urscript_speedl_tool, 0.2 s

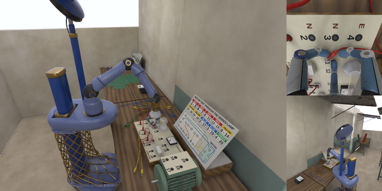R 99 851 1054, 0 100 0, 97 0 -23, 28, tips 0 -22 133, 18 11 132, -19 11 133. Base. Camera 909, 0 48 88, 100 -1 0

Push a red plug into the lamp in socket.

speedl(in_tool([0.000, 0.000, -0.096, 0.00, 0.00, 0.00]), a=5)
rq_move(205)
set_thumb([0.000, 0.000, 0.000])
set_index([0.000, 0.000, 0.000])
set_middle([0.000, 0.000, 0.000])
set_base([0.000, 0.000, 0.00])
